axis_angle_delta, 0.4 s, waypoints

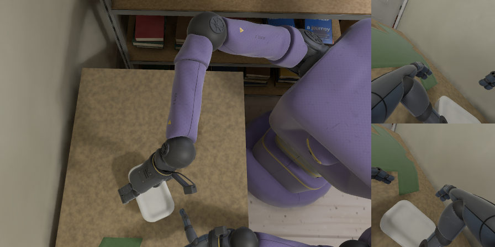R 675 -278 1001, 1 0 -100, 95 -33 1, 83, tips 16 -26 95, 26 107 97, 7 107 97. L 714 -162 935, 15 -95 -27, -98 -19 10, 83, tips 17 21 99, 26 -102 101, 7 -102 101. Camera 656 -155 1786, -21 -22 -95, -73 69 0

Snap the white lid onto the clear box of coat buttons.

right position: 0.0 0.0 0.6; thumb: 0.0 0.0 0.0; index: 0.0 0.0 -0.1; middle: 0.0 0.0 0.0
left position: -0.1 0.0 0.9; rotation: 0.08 0.11 0.99 0.9; thumb: 0.0 0.0 0.0; index: 0.0 -0.1 -0.1; middle: 0.0 0.0 0.0
